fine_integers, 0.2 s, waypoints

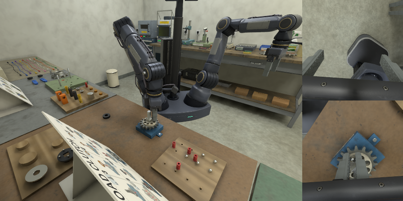R 358 -210 64, 0 1 -100, 100 -7 0, 10. L 272 420 221, 0 0 -100, 48 -88 0, 110. Base. Camera 893 -303 464, -86 13 -49, 15 99 -1
35769,-20983,6406,-22921,-21423,-88,1041,27185,41978,22127,-30411,-7787,-54,11000,0,0,0

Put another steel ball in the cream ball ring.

35772,-21063,6483,-22909,-21410,-51,2541,27174,41971,22133,-30407,-7786,-62,11000,1,0,3
